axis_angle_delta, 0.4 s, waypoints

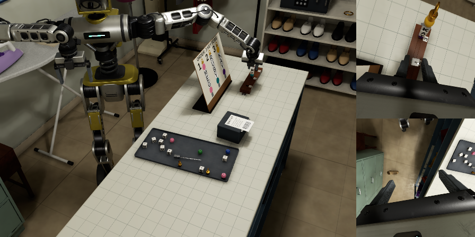R 357 -69 332, 0 0 -100, 0 100 0, 110. L -32 781 94, -43 20 -88, 42 91 0, 30. Base. Camera 1580 311 1113, -77 2 -64, 6 100 -4

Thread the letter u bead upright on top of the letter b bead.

left position: 0.9 -0.3 0.7; rotation: 0.12 -0.98 0.16 0.2
base: 0.0 0.0 0.0
